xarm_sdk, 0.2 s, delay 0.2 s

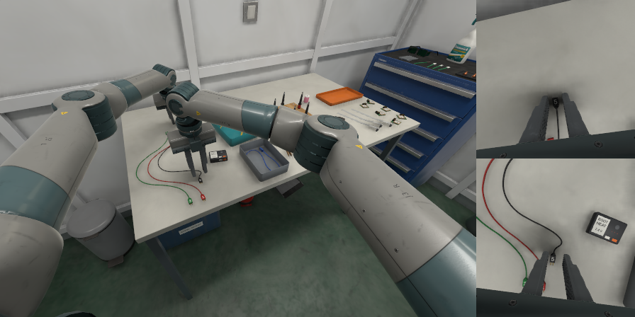R 563 238 43, 2 0 -100, 59 -81 1, 28. L 880 464 17, 33 16 -93, 52 -86 4, 27. Camera 138 19 530, 72 14 -68, 20 -98 0
right.set_servo_cartesian([562.8, 237.9, 43.1, 179.4, -0.8, 36.3])
right.set_gripper_position(187)
left.set_servo_cartesian([880.1, 463.9, 16.9, 177.6, -21.2, 32.0])
left.set_gripper_position(178)

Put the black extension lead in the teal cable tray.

right.set_servo_cartesian([555.7, 238.3, 13.6, 179.9, -0.4, 37.1])
left.set_servo_cartesian([879.5, 463.7, 15.9, 177.6, -21.2, 32.0])
